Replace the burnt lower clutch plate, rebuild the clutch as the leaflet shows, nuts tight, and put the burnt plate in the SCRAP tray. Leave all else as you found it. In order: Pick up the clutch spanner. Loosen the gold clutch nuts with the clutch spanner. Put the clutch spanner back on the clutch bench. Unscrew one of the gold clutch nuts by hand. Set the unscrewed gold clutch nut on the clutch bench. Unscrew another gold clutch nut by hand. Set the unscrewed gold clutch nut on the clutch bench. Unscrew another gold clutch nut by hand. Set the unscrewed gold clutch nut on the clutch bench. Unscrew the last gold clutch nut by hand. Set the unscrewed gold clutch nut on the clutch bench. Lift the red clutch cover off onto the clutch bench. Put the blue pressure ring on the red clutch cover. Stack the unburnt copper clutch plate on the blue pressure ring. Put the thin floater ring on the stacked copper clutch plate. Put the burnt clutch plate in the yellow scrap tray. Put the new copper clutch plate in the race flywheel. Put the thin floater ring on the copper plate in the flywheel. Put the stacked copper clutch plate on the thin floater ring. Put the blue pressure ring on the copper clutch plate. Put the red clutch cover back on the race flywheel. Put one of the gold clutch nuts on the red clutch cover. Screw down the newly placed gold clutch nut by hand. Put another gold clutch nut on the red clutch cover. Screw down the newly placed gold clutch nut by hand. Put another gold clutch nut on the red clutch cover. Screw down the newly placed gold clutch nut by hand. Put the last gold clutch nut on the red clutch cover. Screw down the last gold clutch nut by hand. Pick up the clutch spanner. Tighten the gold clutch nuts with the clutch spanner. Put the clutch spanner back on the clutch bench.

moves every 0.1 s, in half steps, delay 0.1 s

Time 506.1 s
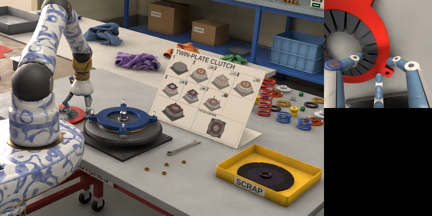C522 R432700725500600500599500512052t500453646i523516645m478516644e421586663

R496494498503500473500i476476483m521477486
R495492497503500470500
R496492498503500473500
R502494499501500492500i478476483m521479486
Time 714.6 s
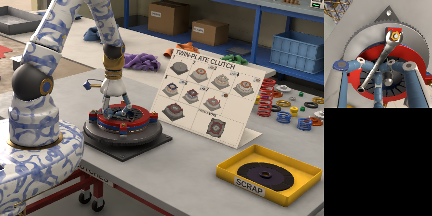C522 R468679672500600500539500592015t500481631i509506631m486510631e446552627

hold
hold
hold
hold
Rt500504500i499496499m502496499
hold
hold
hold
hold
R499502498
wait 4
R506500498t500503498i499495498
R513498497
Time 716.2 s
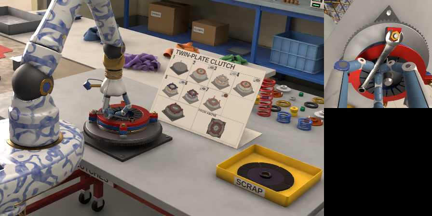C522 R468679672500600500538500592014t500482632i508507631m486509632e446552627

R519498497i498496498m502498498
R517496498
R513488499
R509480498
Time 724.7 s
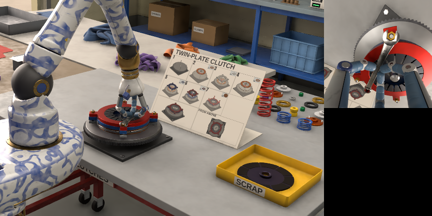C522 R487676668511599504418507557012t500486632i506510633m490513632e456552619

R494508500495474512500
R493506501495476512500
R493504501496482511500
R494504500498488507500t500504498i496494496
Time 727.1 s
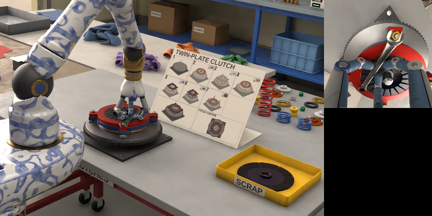C522 R485679670500600500408500538023t500481632i517510632m483510633e464556619

Rt500498500i496497500
R500506500i496497500
Ri496497500
R500504500i496497501
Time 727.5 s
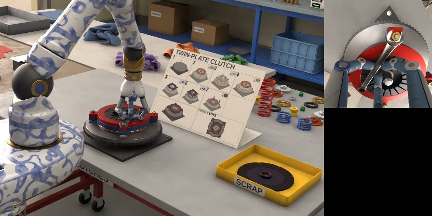C522 R485679670500600500408500538020t500481632i513508632m483510632e464556619

hold
Rt500501500i500499499m501499499
R502506499t500504499i498498497m504498498
Rt500504498i497497496m505497497
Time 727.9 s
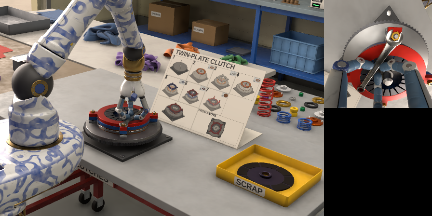C522 R485679670500600500408500538018t500480632i510507632m483510632e464556619

R500504500t500504499i497497498
Ri497496498
Rm502499500
hold
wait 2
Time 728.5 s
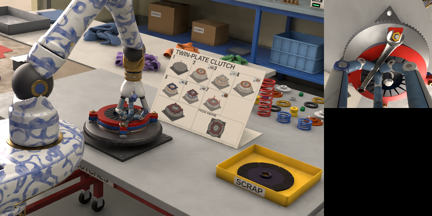C522 R485679670500600500408500538012t500482631i508507630m488508630e464556620

R500502500
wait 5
R500500500
hold
R500502500
hold
hold
R501500507
R501498513
R502498517
R502496517t500504499i497496499m501498500
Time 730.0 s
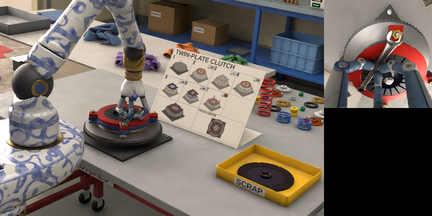C522 R485679671500600500408500538012t500482632i508507630m488507630e464557620

R501488513
R501478510
R501474504
R500476500
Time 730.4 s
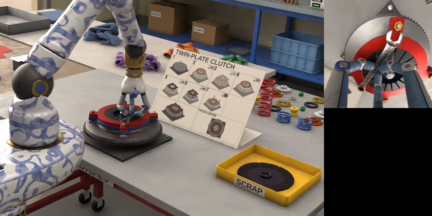C522 R486677674500600500408500538011t500483632i507506631m488507631e463557621

R500486500
R500494500
hold
hold
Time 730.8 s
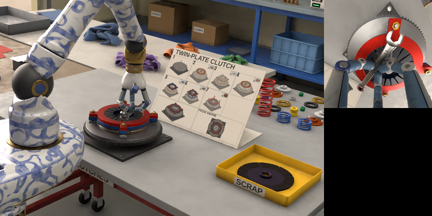C522 R486673674500600500408500538011t500483633i507506631m488507631e462555619

R504482499
R507468499500504500500
R514468498500524500500t500505498i498496498m502499499
R521480500500548500500
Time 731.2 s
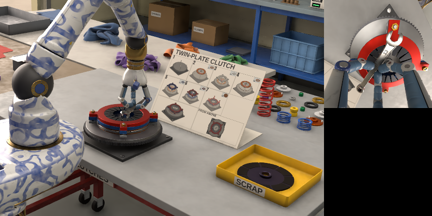C522 R487669674500600500409500541010t500483633i506506631m489506630e461554618

R528492499500564500500
R533498498500570500500t500506497i497496498m502499499
R534500497500572500500
R534502497497572500500
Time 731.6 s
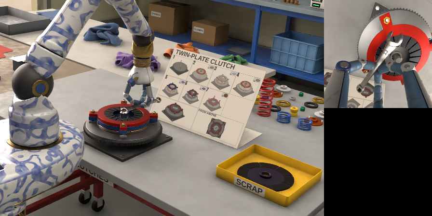C522 R493668674500600501437500578008t500483634i505506631m490506630e460554618

R534502499499572498500
R536502498500572500500
R536500498500572500500
R536500498499572498500
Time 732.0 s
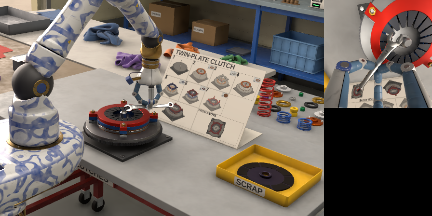C522 R500668673500600500485500599007t500484634i505506631m491506630e461555621

R534502499499572498500
R534502497502572499500
R537500497502572499500
R534500497500572500500
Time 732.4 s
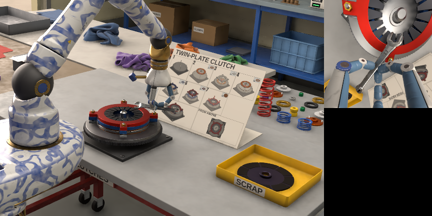C522 R508669672500600500537500593007t500484634i505506631m491506630e462558624

R534502499500572500500
R536502498499572498500
R536500498499572498500
R534500497500572500500
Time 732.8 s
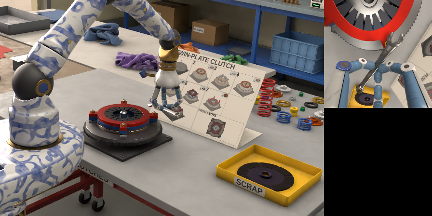C522 R515669672500600500579500561007t500484634i505506631m491506630e463561628

R534500497500572500500
R536502498500572500500
R536502498499572498500
R536502498499572498500
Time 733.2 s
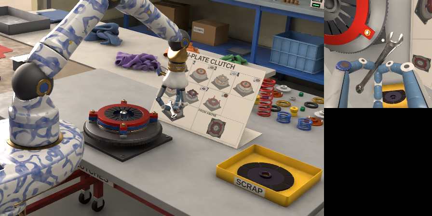C522 R522669671500600500599500512007t500484634i505506631m491506630e464565631

R533504498502572499500
R531510496502572499500
R531530496500568500500
R531550499500560500500
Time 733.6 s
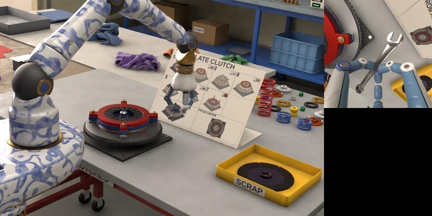C522 R529671671500600500592500461007t500484634i505506631m491506630e466569635

R523566499499542498500
R511570498500524497500
R504570499
R502566499
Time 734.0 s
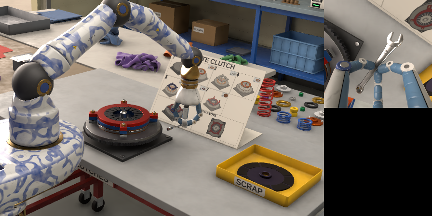C522 R533685671500600500578500438007t500484634i505506631m491506630e471579639

R500566500500500500500
R499564498
R499552498
R500536500
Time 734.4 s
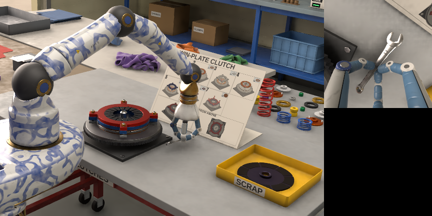C522 R534699670500600500578500437007t500484634i505506631m491506630e474587642

R500520500
hold
hold
hold
